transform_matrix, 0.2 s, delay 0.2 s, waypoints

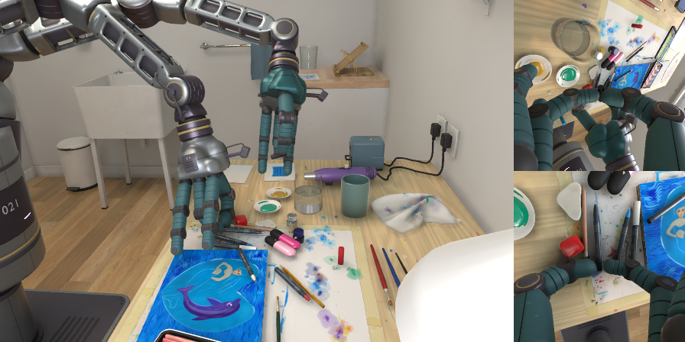R 759 -34 7, 24 -24 -94, -15 -97 20, 12, tips 0 -21 207, 37 164 207, 0 19 210, -37 164 206. L 900 93 160, 0 -61 -79, 21 -77 60, 3, tips 0 19 209, 37 -124 232, 0 -12 212, -37 -124 232. Camera 971 -868 514, -13 91 -38, 99 12 -4
right matrix: 0.958 -0.153 0.243 0.759 -0.094 -0.967 -0.237 -0.034 0.271 0.204 -0.941 0.007; gripper: 0.012; thumb: 0.000 -0.021 0.207; index: 0.037 0.164 0.207; middle: 0.000 0.019 0.210; ring: -0.037 0.164 0.206
left matrix: 0.978 0.209 -0.001 0.900 0.164 -0.772 -0.615 0.093 -0.129 0.601 -0.789 0.160; gripper: 0.003; thumb: 0.000 0.019 0.209; index: 0.037 -0.124 0.232; middle: 0.000 -0.012 0.212; ring: -0.037 -0.124 0.232

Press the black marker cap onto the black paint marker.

right matrix: 0.959 -0.151 0.240 0.759 -0.093 -0.967 -0.236 -0.034 0.268 0.204 -0.942 0.005; gripper: 0.000; thumb: 0.000 -0.015 0.208; middle: 0.000 0.011 0.210
left matrix: 0.978 0.208 -0.002 0.900 0.164 -0.772 -0.614 0.094 -0.129 0.601 -0.789 0.160; gripper: 0.000; thumb: 0.000 0.011 0.203; middle: 0.000 0.001 0.204
